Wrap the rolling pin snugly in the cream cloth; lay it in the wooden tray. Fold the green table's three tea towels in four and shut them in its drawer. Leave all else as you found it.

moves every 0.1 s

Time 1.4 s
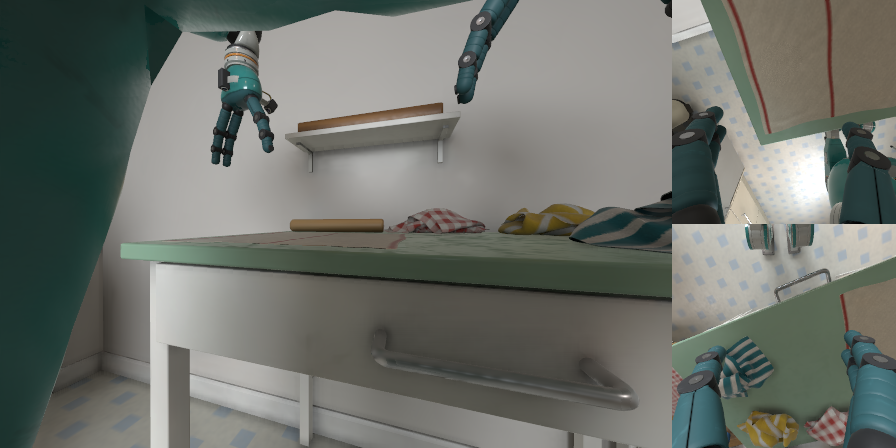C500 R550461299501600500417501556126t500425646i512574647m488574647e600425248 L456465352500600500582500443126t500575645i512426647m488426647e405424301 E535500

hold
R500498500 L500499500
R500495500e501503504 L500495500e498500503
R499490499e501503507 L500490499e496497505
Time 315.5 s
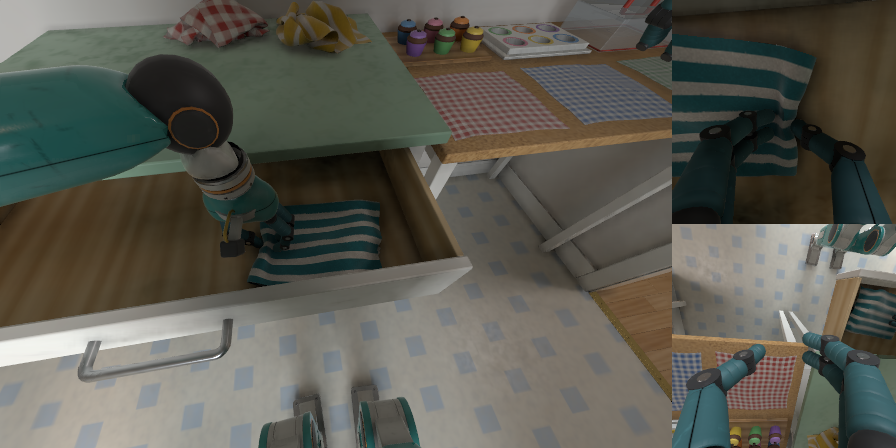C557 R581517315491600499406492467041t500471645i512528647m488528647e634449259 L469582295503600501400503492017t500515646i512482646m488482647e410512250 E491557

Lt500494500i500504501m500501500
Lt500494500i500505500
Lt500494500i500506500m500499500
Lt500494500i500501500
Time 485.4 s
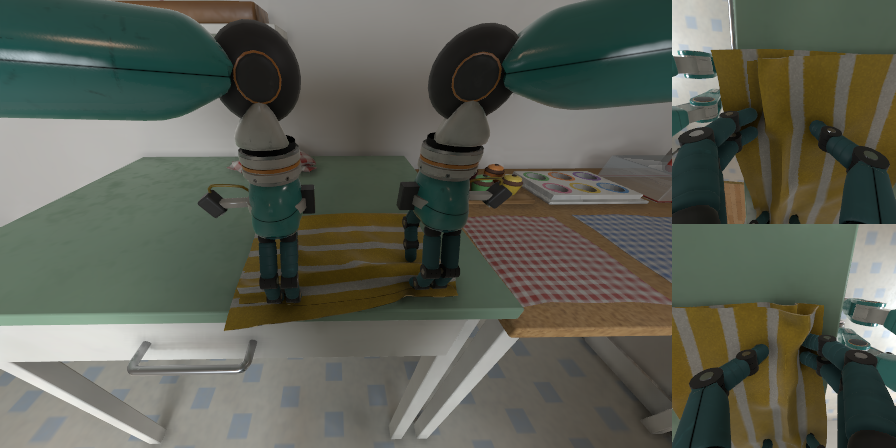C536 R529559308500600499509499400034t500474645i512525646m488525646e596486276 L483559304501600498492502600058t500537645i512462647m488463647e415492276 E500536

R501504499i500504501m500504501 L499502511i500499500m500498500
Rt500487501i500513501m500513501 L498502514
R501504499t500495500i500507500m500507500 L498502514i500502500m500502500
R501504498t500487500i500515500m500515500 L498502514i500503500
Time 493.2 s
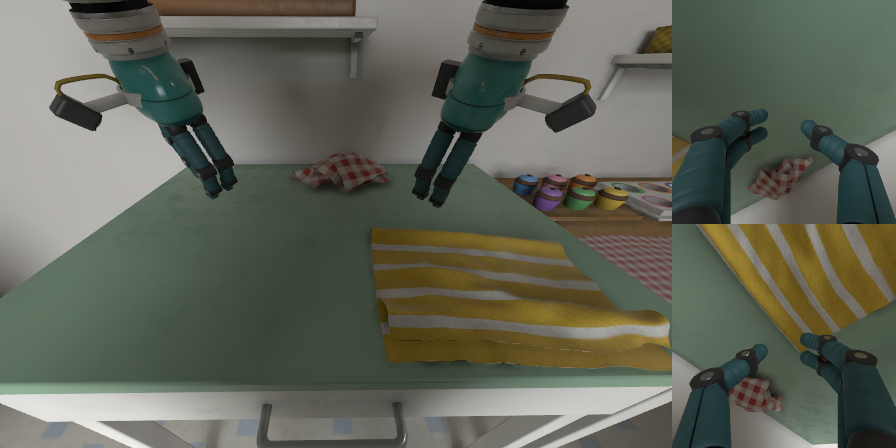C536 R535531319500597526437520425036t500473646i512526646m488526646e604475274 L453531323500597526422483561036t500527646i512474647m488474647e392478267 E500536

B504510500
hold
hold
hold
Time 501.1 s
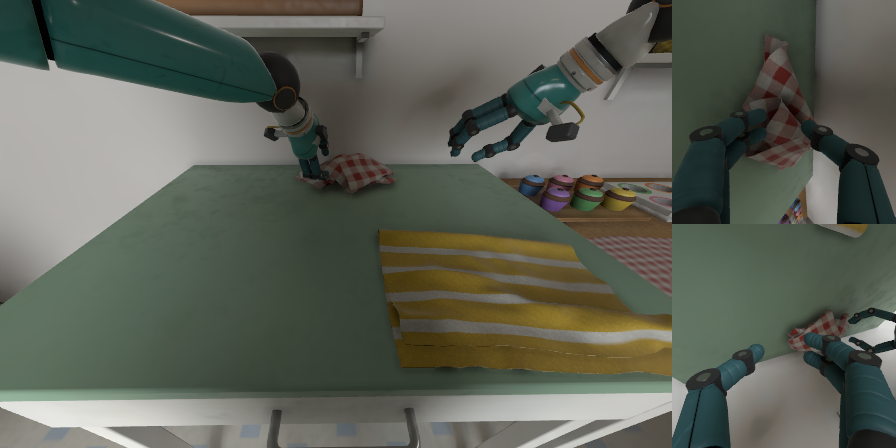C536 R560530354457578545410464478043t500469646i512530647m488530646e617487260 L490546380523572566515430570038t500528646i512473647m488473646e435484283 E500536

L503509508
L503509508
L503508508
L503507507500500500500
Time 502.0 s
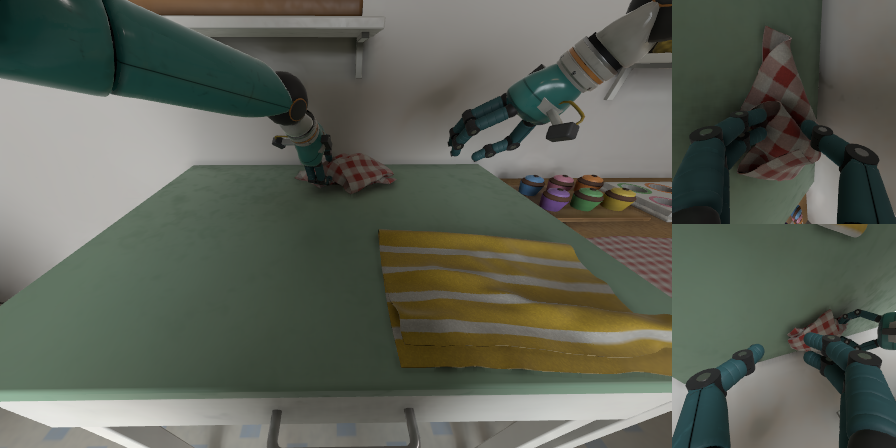C536 R560530354457578545410464478043t500469646i512530647m488530646e617487260 L492551384523572566515430570038t500528646i512473647m488473646e446487282 E500536

L500502502
L500503503
L500504502
L500504502
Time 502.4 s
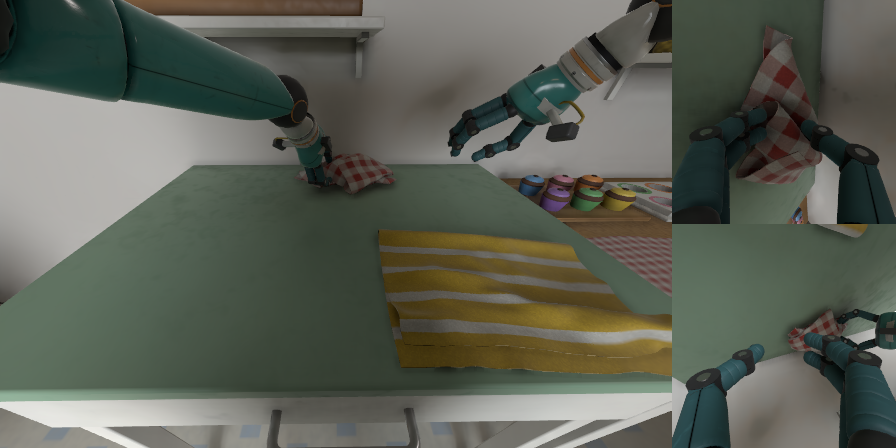C536 R560530354457578545410464478043t500469646i512530647m488530646e617487260 L492553385523572566515431570038t500528646i512473647m488473646e448488282 E500536

L500504503
L500503503
L501502502
hold
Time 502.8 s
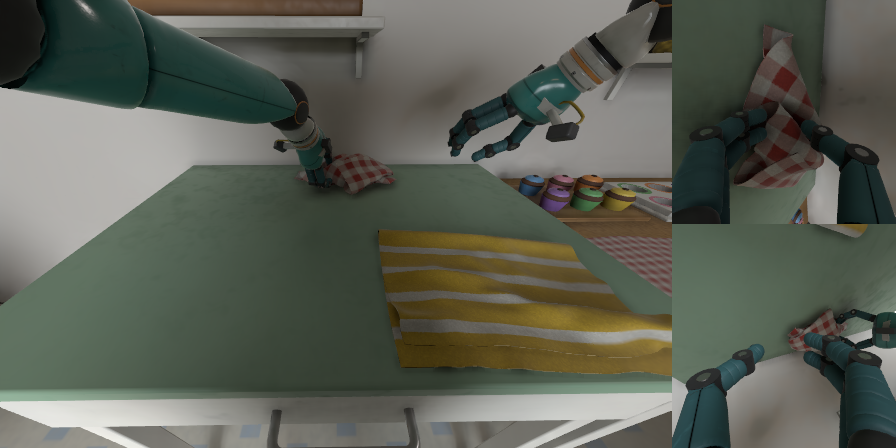C536 R560530354457578545410464478043t500469646i512530647m488530646e617487260 L492554386523572566515430570038t500528646i512473647m488473646e453489281 E500536

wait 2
Lt500499500i500501500
Lt500495500i500505500m500504500
hold
Lt500495500i500505500m500504500
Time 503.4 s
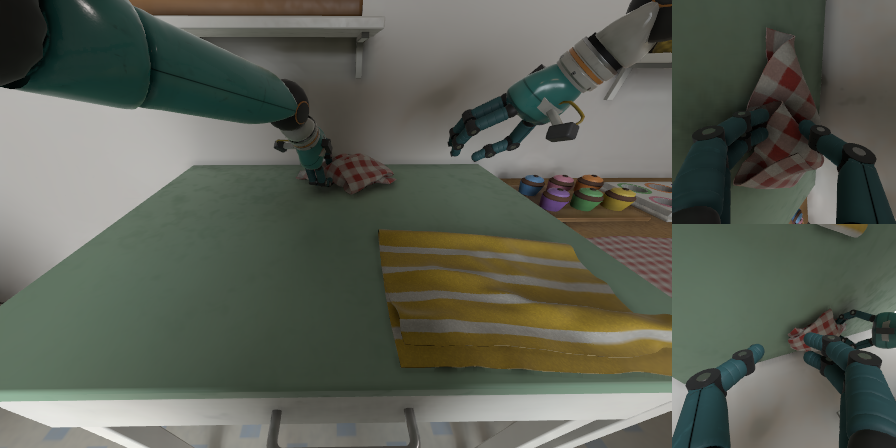C536 R560530354457578545410464478043t500469646i512530647m488530646e617487260 L492554386523572566515430570031t500524646i512477647m488476646e453489281 E500536

Lt500494500i500505500m500504500
Li500505500m500504500
Lt500494500i500505500m500504501
Lt500494500i500505500m500504501
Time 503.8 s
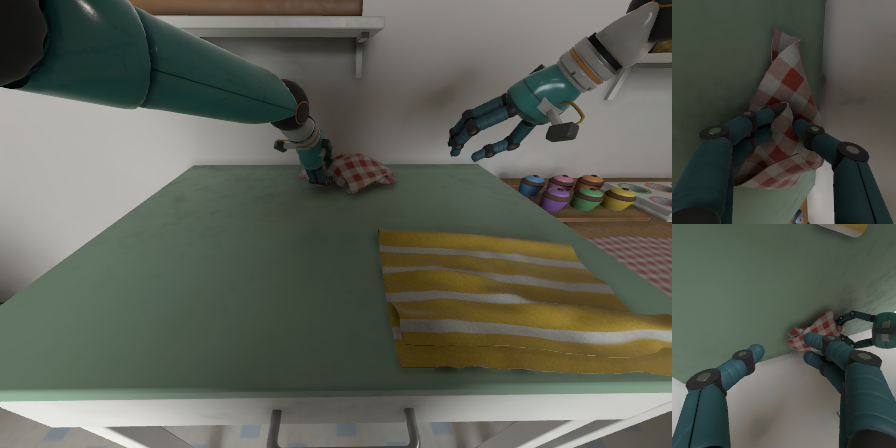C536 R560530354457578545410464478043t500469646i512530647m488530646e617487260 L492554386523572566515430570020t500518646i512482647m488480646e453489281 E500536

Lt500494500i500505500m500505500
Lt500494500i500505500m500506500
Lt500494500i500505500m500506500
Lt500494500i500505500m500506500
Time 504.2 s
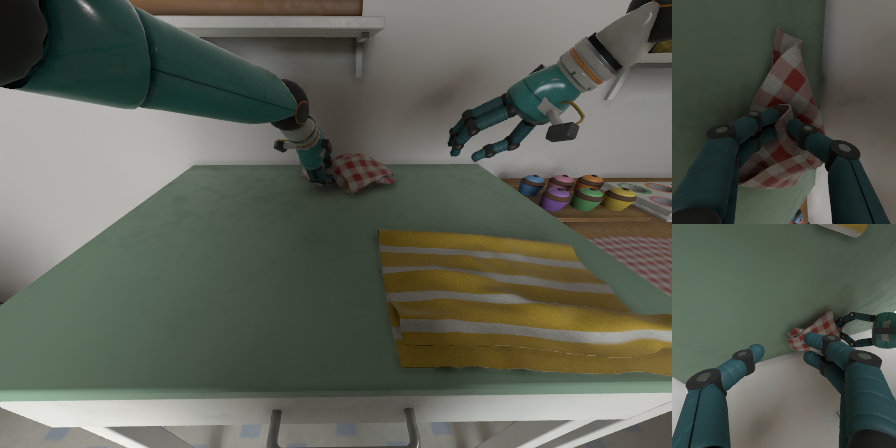C536 R560530354457578545410464478043t500469646i512530647m488530646e617487260 L492554386523572566515430570007t500511646i512488647m488486647e453489281 E500536

Lt500494500i500505500m500506500
Lt500494500i500505500m500506500
Lt500494500i500506500m500506500
Li500506499m500507499
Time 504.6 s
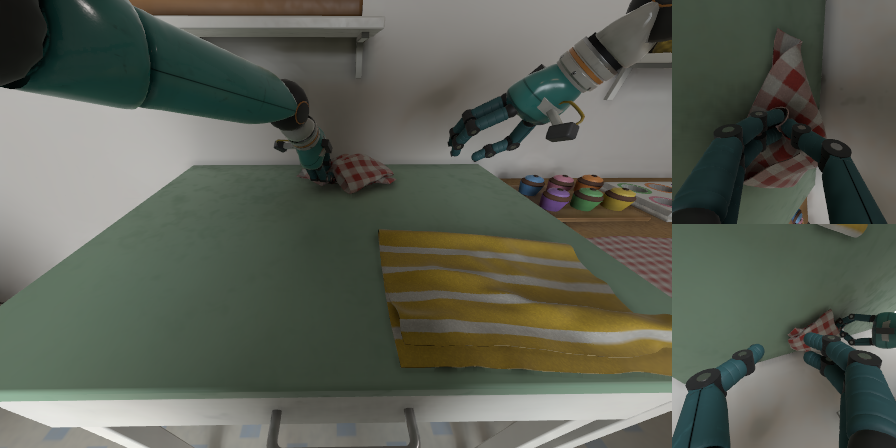C536 R560530354457578545410464478043t500469646i512530647m488530646e617487260 L492554386523572566515430570000t500506646i512492647m488491648e453489281 E500536

Li500507499m500508499
Li500508499m500509499
Lt500487494i500510496m500510496
Lt500478488i500516492m500517491
Lt500472483i500521488m500521488
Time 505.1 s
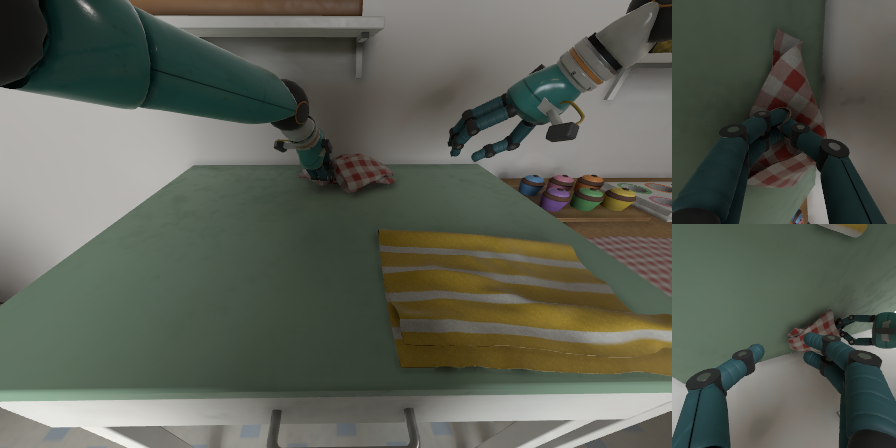C536 R560530354457578545410464478043t500469646i512530647m488530646e617487260 L492554386523572566515430570000t500505647i512495648m488494648e453489281 E500536

Li500520489
Lt500474484
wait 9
L500497499
L499494497
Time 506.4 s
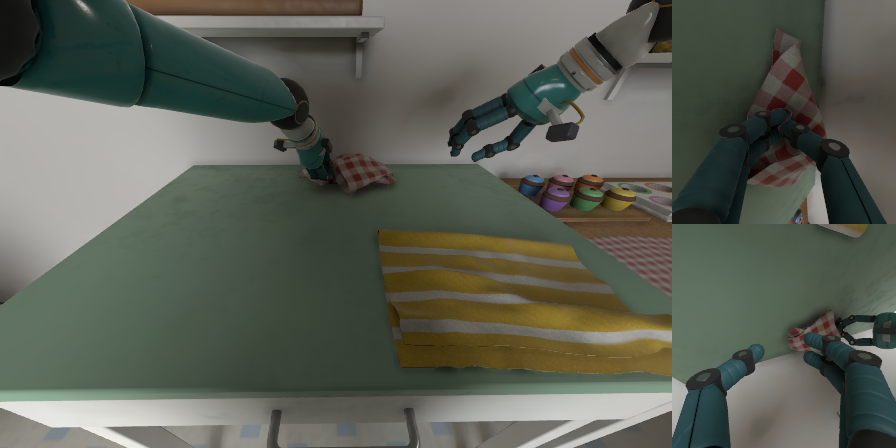C536 R560530354457578545410464478043t500469646i512530647m488530646e617487260 L492553386523572566515430570000t500505647i512495647m488494648e452489281 E500536

L498492496
L498492496
L499492496
L499492495
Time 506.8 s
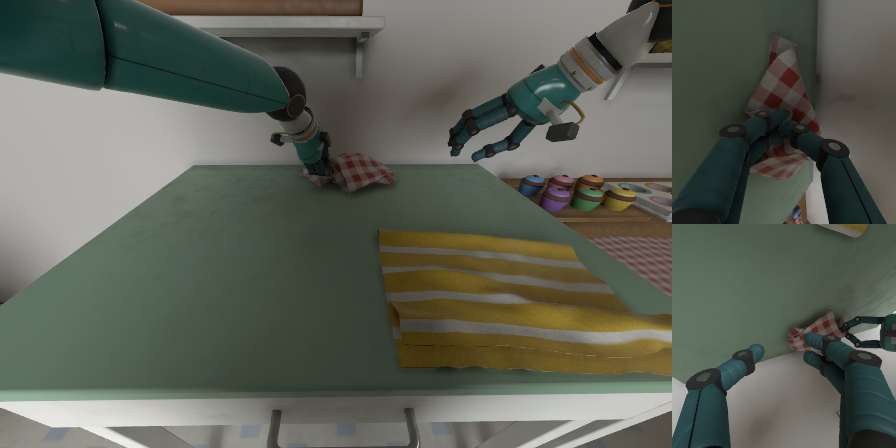C536 R560530354457578545410464478043t500469646i512530647m488530646e617487260 L491549384523572566515430570000t500505647i512495647m488494648e444486283 E500536

L499490494e484488503
L498486492
L497483491
L497484490
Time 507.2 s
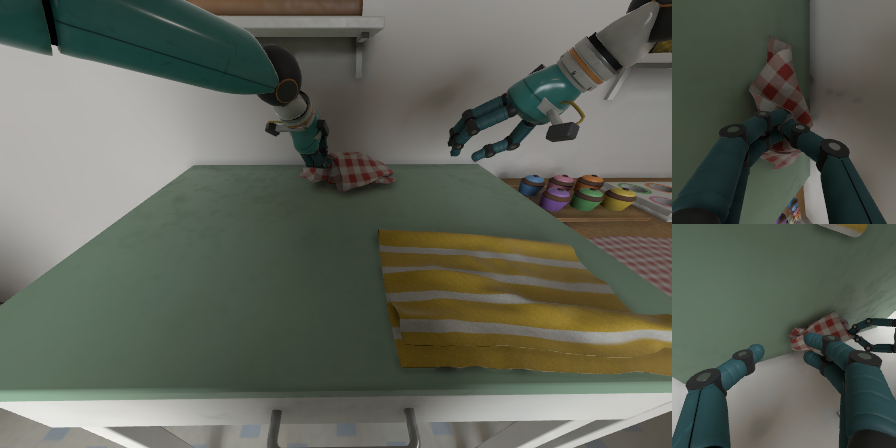C536 R560530354457578545410464478043t500469646i512530647m488530646e617487260 L491544381523571566515430570000t500505647i512495647m488495648e436481284 E500536

L498484491
L498483492
L497483492
R500499499500500501500 L497483490t500475485
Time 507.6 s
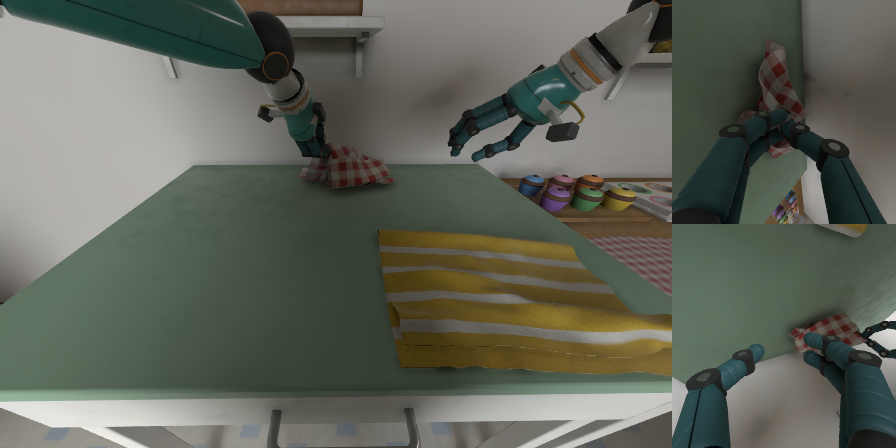C536 R560530354457578545410464478043t500469646i512530647m488530646e617487260 L489535376523572566515430570000t500505647i512495647m488495648e429476284 E500536

R499498496499499503500 L498480487498499500500
R498496493498497505500 L497476485497499500500
R498495491498496506500e505498495 L497474484496499500500
R498495491498496507500 L497475483496498500500
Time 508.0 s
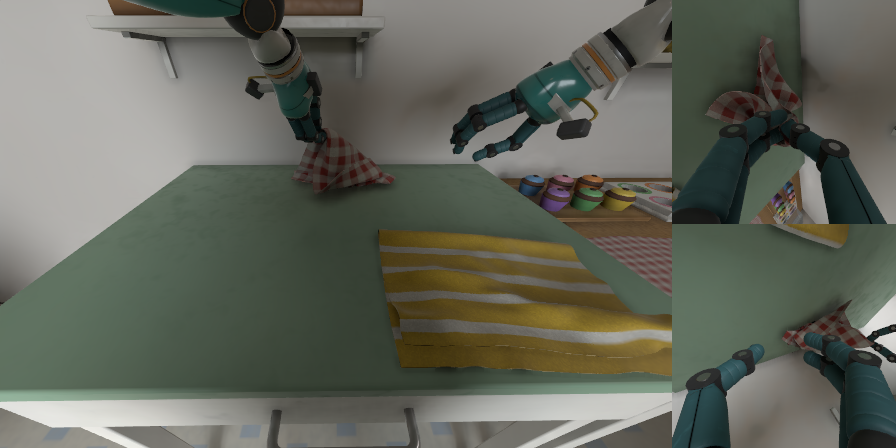C536 R559528350449576541414456475043t500469646i512530647m488530646e619487258 L488525370522574563514433573000t500505647i512495647m488495648e422469283 E500536

R498494491498497507500 L497475484496498500500
R498495491498497507500 L497475484496498500500
R498495491498496507500 L497474484496498500500
R498495491498496507500 L497475483496498500500
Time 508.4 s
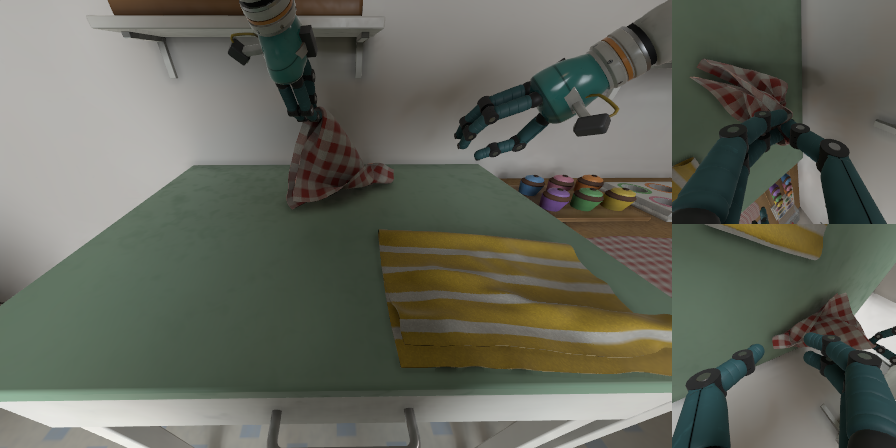C536 R558525346439571536420446472043t500469646i512530647m488530646e620488256 L487514362520578560512438577000t500505647i512495647m488495648e418462282 E500536

R497495491498496507500 L497475483497498500500
R497495491498497507500 L497475484496499500500
R497495491498497507500 L497474484496499500500
R498494491499496506500 L497474484496498500500
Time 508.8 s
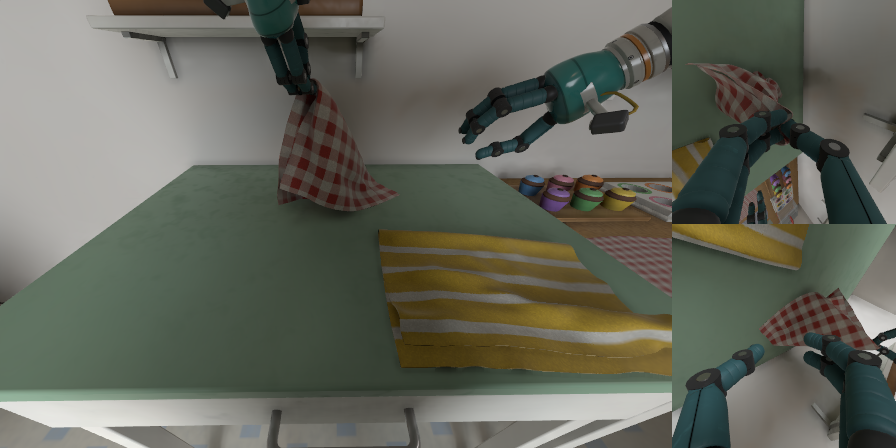C536 R556523342431565530428438470043t500469646i512530647m488530646e621490254 L486502354519581556510442581000t500505647i512495647m488495648e414455280 E500536

R496493491500495506500 L497473484497498500500
R493492491502494506500 L497472485497498500500
R491492491503493506500 L497472485497497499500e496480495
R492491491502493506500 L497472485497497499500
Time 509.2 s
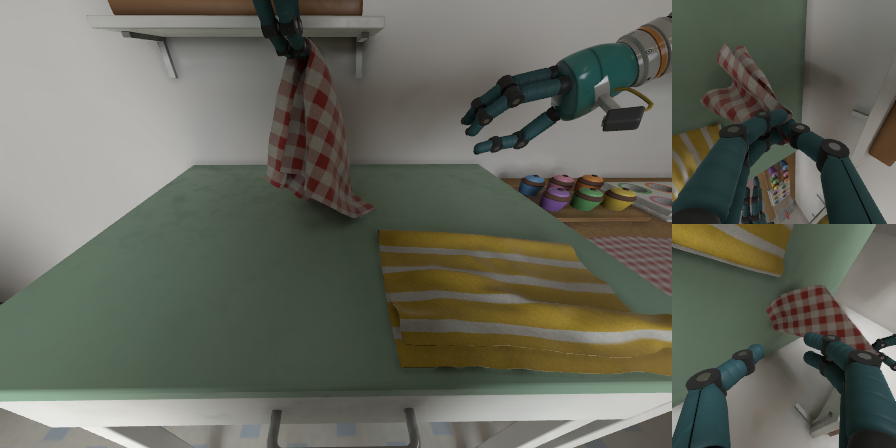C536 R553519338423558525437433461043t500469646i512530647m488530646e622492252 L484490347517583553506445583000t500505647i512495647m488495647e411447278 E500536

R492491491502493505500 L497472486497498499500
R492491492503493505500 L497472486497498499500
R492492491503493506500 L497471485497498499500
R492491491502494506500 L498472485497498499500
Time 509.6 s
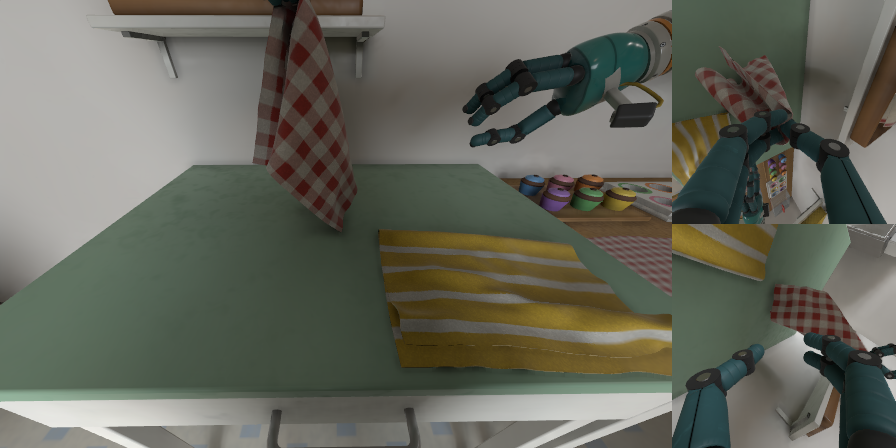C536 R550515334416550519447429453043t500469646i512530647m488530646e621495252 L483478341517585551503448586000t500505647i512496647m488495647e410440276 E500536

R492491491502493505500 L498471485497498499500
R492491491502493505500 L497471486497498499500
R492492491502493506500 L497472486497497499500
R492493492502494506500 L497474487497497499500
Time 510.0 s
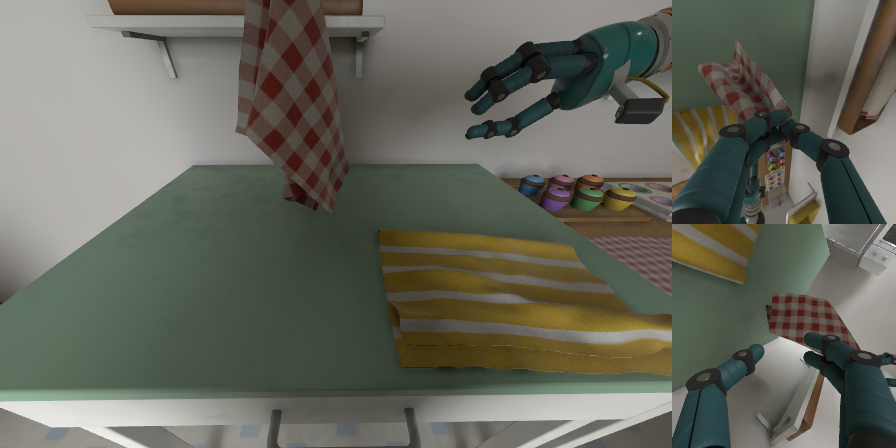C536 R547511330411544512457427447043t500469646i512530647m488530646e620497252 L482467335517586548500452587000t500505647i512495647m488495647e409434273 E500536

R495495495 L498484492
R498498498501499501500 L500495497
hold
hold
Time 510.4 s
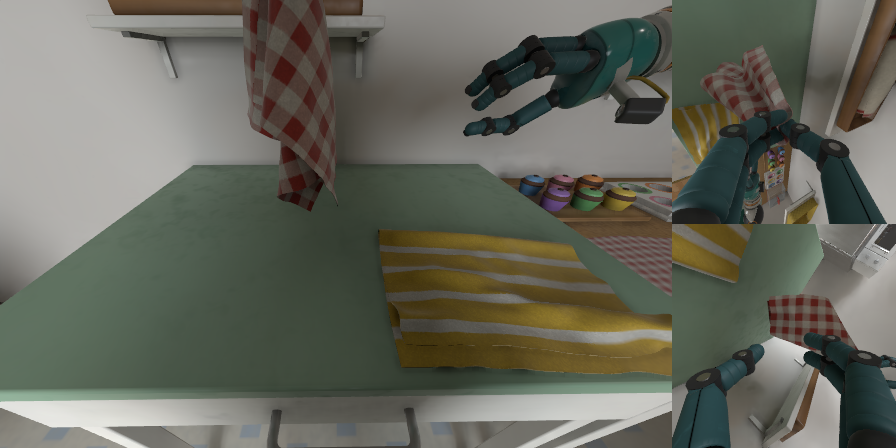C536 R545510329409541510461427444043t500469646i512530647m488530646e619498252 L482463333517587547498453588000t500505647i512495647m488495647e409432272 E500536

hold
hold
L500499500
R499499501 L499499501
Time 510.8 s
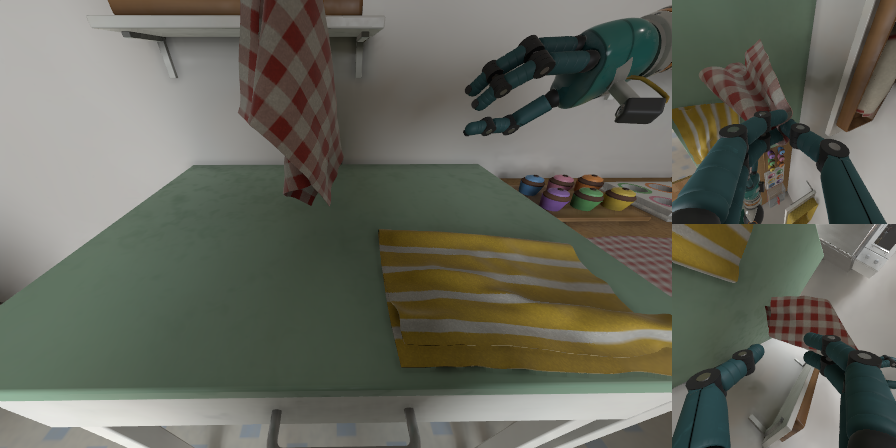C536 R545510329409541510461427444043t500469646i512530647m488530646e619498252 L482462333517587547499453588000t500505647i512495647m488495647e409432272 E500536

hold
hold
hold
hold
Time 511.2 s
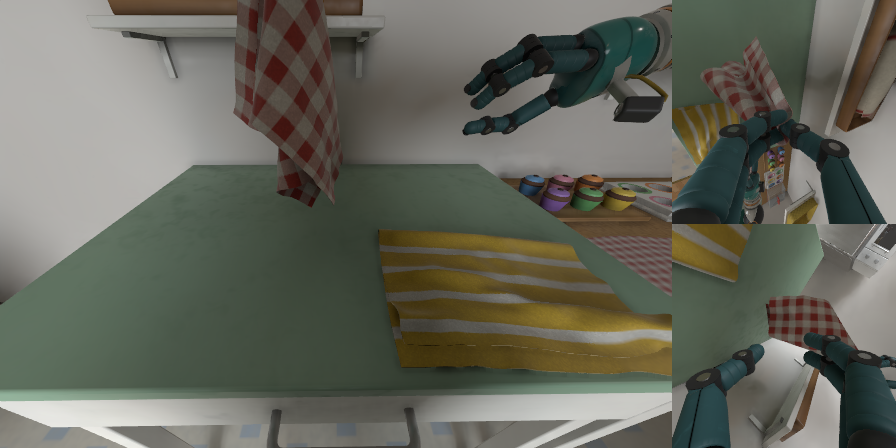C536 R545510329409541510461427444043t500469646i512530647m488530646e619498252 L482462333517587547499453588000t500505647i512495647m488495647e409432272 E500536

hold
hold
hold
hold
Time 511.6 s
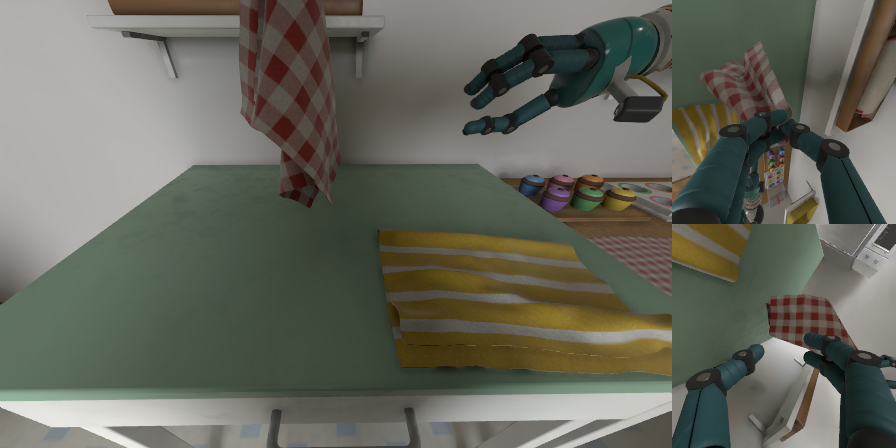C536 R545510329409541510461427444043t500469646i512530647m488530646e619498252 L482462333517587547499453588000t500505647i512495647m488495647e409432272 E500536

hold
hold
hold
hold
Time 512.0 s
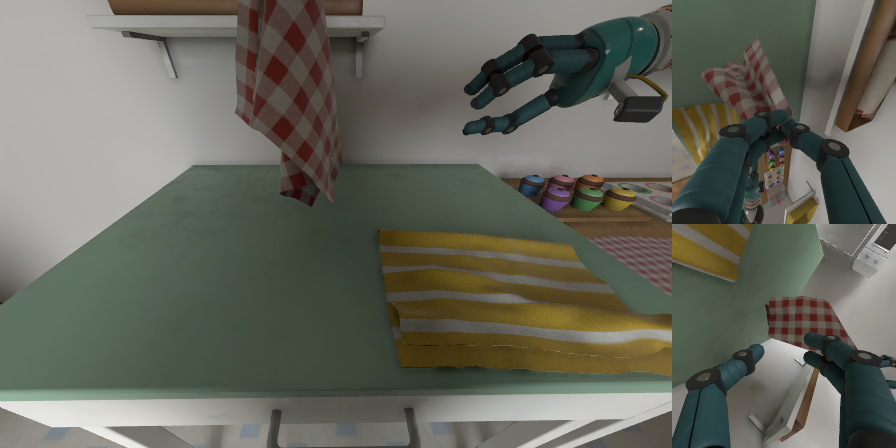C536 R545510329409541510461427444043t500469646i512530647m488530646e619498252 L482462333517587547499453588000t500505647i512495647m488495647e409432272 E500536

hold
hold
hold
hold
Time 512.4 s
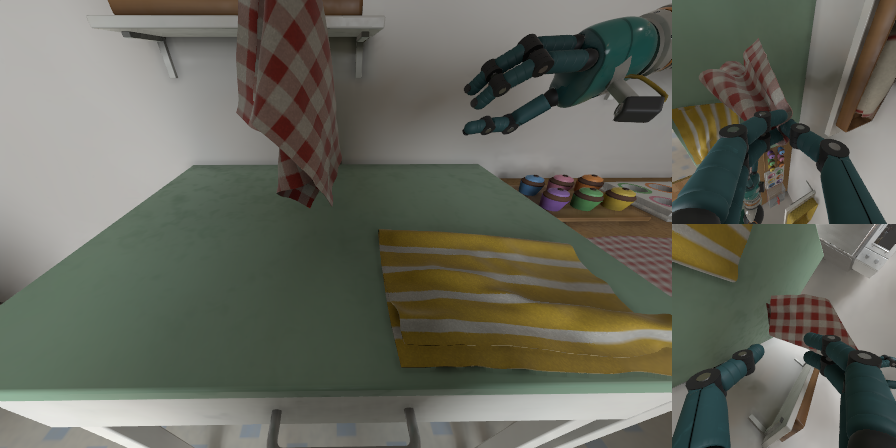C536 R545510329409541510461427444043t500469646i512530647m488530646e619498252 L482462333517587547499453588000t500505647i512495647m488495647e409432272 E500536

hold
hold
hold
hold
hold
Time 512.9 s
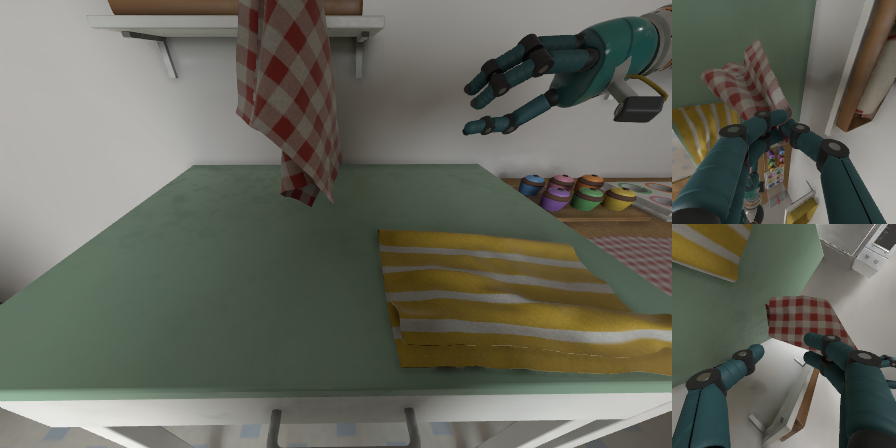C536 R545510329409541510461427444043t500469646i512530647m488530646e619498252 L482462333517587547499453588000t500505647i512495647m488495647e409432272 E500536

hold
hold
hold
hold
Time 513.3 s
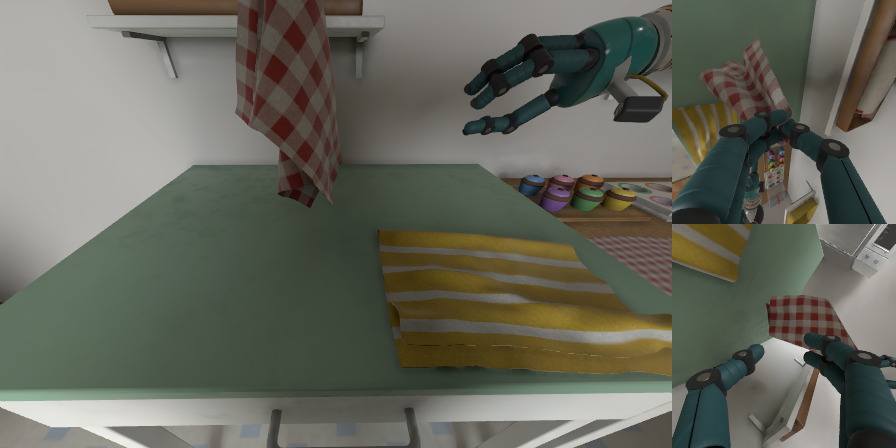C536 R545510329409541510461427444043t500469646i512530647m488530646e619498252 L482462333517587547499453588000t500505647i512495647m488495647e409432272 E500536

R498500500494502503500t500499500i500501500m500501500e500498500 L501496500500497498500
R496501500488504506500 L501492500500494497500
R496501500486505506500 L501489500501493496500
R496502500486506506500i500501500 L500491501501493496500
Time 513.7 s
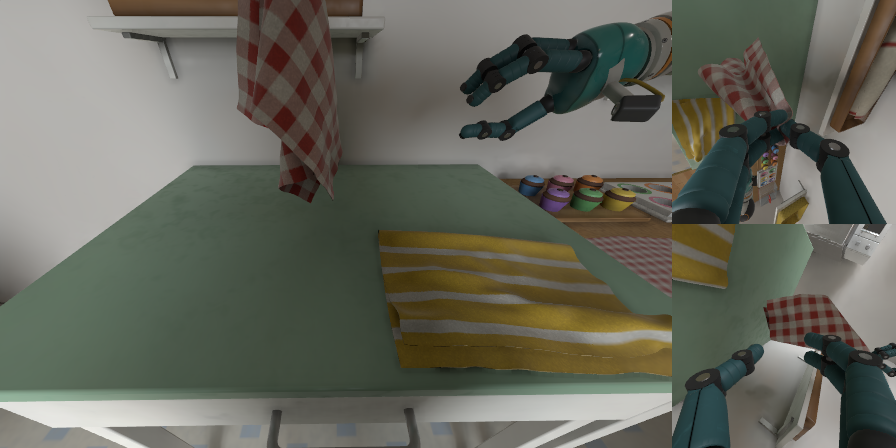C536 R544510329407536509463417457045t500469646i512530647m488530646e619499252 L482460333517586548490453588000t500505647i512495647m488495647e410431272 E500536

R496500500487506507500 L500490501500493496500
R496500500487506507500t500499500m500501500 L500490500500493497500e502492497
R496501500486506507500 L501490500501493497500
R496501500486505507500 L501490500501493496500
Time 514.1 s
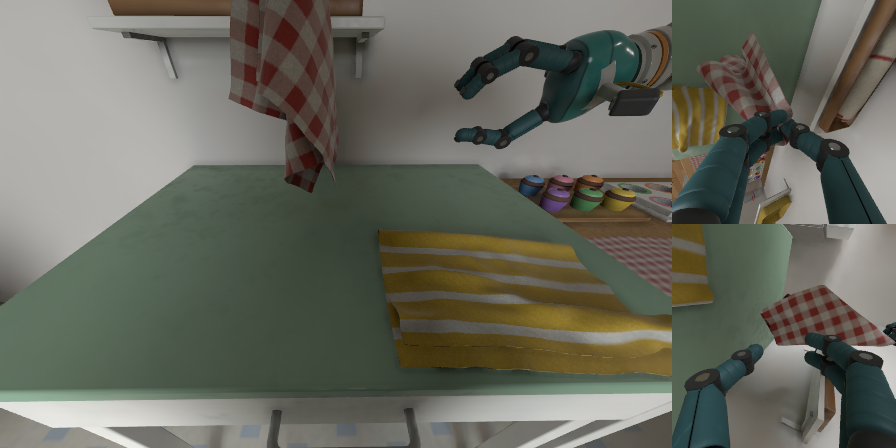C536 R542510329405529511469407479046t500468646i512531647m488531646e618501251 L482455333516585551479453586000t500504647i512495647m488495647e410428271 E500536

R495501500487505507500 L501491500500493496500
R495501501487506507500t500499500i500501500m500501500 L500490501500493496500
R496500500486506507500 L501490501500493496500
R496500500486505507500e503501497 L501490500501493496500
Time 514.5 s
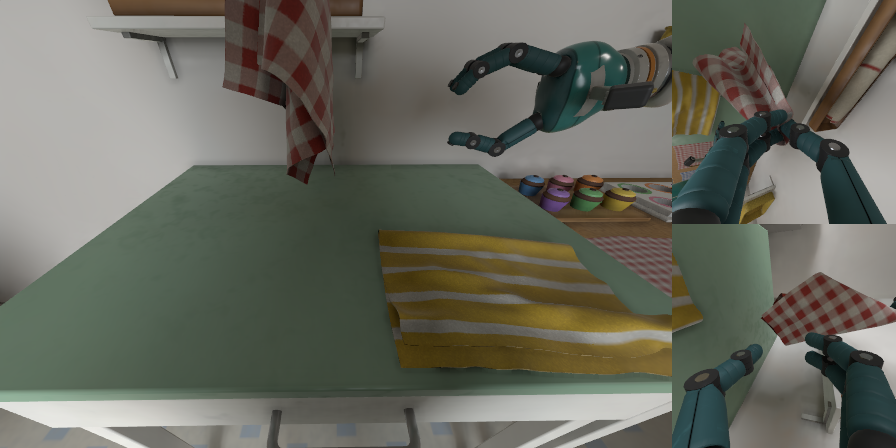C536 R540510329403522514478402502047t500467646i512531647m488532646e618503249 L483451334516584552467454583000t500504647i512495647m488495647e411426271 E500536

R495501500487505506500e503501497 L501490500501493496500
R495501500487506506500i500501500m500501500e501503495 L500491500500493496500
R496499500487506507500e501503494 L500489500500493496500
R496500499486505507500 L501490500501494497500
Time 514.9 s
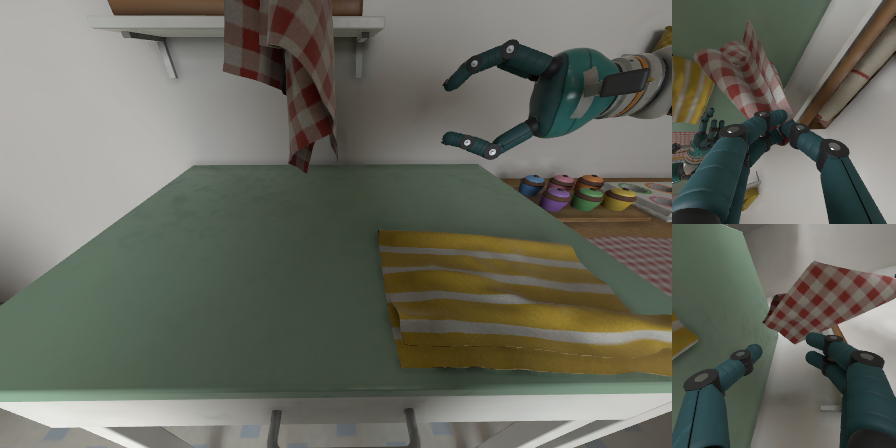C536 R538510329403515518489403523048t500467646i512532647m488532646e619504248 L483447334515582555455456578000t500504647i512496647m488495647e412424270 E500536

R496503499486505507500 L501493501500494497500
R496500500487506507500t500499500i500501500 L501490501500493496500
R495500500486506507500 L501490500501493496500
R495501500486505507500 L501490500501493496500
